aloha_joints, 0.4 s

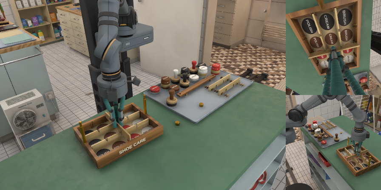R joints 24 19 49 90 -13 46 10, 507 -354 58, 0 -1 -100, -91 -42 0, 11. Torso joints 821. Base. Camera 1103 -699 602, -66 53 -53, 65 76 -5
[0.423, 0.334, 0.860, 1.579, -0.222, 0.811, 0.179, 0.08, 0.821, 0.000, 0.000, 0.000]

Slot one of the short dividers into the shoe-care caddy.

[0.418, 0.342, 0.911, 1.579, -0.206, 0.751, 0.195, 0.07, 0.821, 0.000, 0.000, 0.000]
